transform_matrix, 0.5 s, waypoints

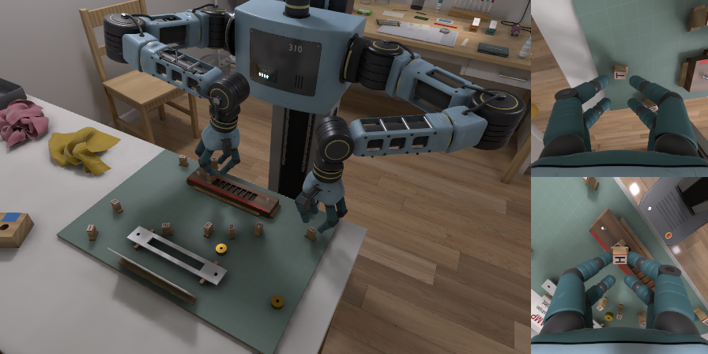R 371 -49 99, -1 -21 -98, -75 65 -14, 16, tips 19 -15 131, 19 17 131, -19 14 131, -19 -14 130. L 377 232 64, 0 0 -100, -21 -98 0, 24, tips 19 20 131, 19 -20 131, -19 -20 131, -19 20 131. Base. Camera 915 352 659, -67 -32 -66, -46 89 4
right matrix: -0.661 -0.750 -0.006 0.371 -0.732 0.647 -0.214 -0.049 0.165 -0.137 -0.977 0.099; gripper: 0.016; thumb: 0.019 -0.015 0.131; index: 0.019 0.017 0.131; middle: -0.019 0.014 0.131; ring: -0.019 -0.014 0.130
left matrix: 0.977 -0.215 -0.001 0.377 -0.215 -0.977 0.004 0.232 -0.001 -0.004 -1.000 0.064; gripper: 0.024; thumb: 0.019 0.020 0.131; index: 0.019 -0.020 0.131; middle: -0.019 -0.020 0.131; ring: -0.019 0.020 0.131
base: 0.000 0.000 0.000

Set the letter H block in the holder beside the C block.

right matrix: -0.035 -0.986 0.165 0.360 -0.978 0.000 -0.207 -0.029 0.204 -0.169 -0.964 0.072; gripper: 0.013; thumb: 0.019 -0.014 0.131; index: 0.019 0.014 0.130; middle: -0.019 0.013 0.131
left matrix: 0.977 -0.215 0.000 0.377 -0.215 -0.977 0.003 0.232 -0.001 -0.003 -1.000 0.063; thumb: 0.019 0.020 0.130; index: 0.019 -0.021 0.131; middle: -0.019 -0.021 0.131; ring: -0.019 0.021 0.131
